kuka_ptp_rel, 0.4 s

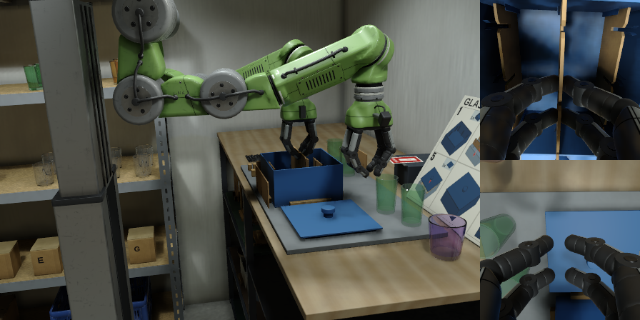R joints 8 -9 87 32 124 143 -66, 524 -263 153, 0 0 -100, -100 -3 0, 10, tips 18 -13 147, 18 13 146, -18 12 146, -18 -13 147. L joints -28 -20 83 49 121 146 -30, 443 7 127, 1 -1 -100, 100 2 0, 0, tips 18 7 146, 18 -7 146, -18 -7 146, -18 6 146. Torso joints 810. Base. Camera 134 -1187 452, 12 96 -26, 99 -14 -5

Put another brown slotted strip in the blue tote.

R: GRIP(9.5)
L: PTP_REL {A1 0.04, A2 0.74, A3 -7.42, A4 3.83, A5 4.51, A6 -5.90, A7 4.47}
